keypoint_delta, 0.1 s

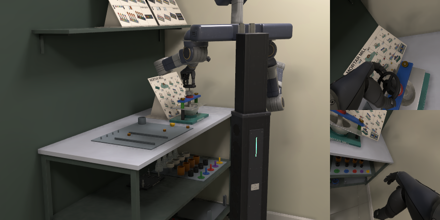R 614 493 2749, 0 100 0, -37 0 93, 84, tips 15 -3 124, 23 96 125, 7 96 125, -10 40 66, -22 39 60. L 153 416 2832, -1 100 0, 43 0 -90, 77, tips 15 0 124, 24 -91 125, 6 -91 125, -10 -43 56, -22 -42 51. Base. Camera 644, 0 20 98, 100 1 0

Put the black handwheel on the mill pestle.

R500500500502500496499500504t500499500i500501500m500500500r500500500l500500500 L499509500494499514507499487t501476500i499514500m500510499r500500500l500500500 B500500500
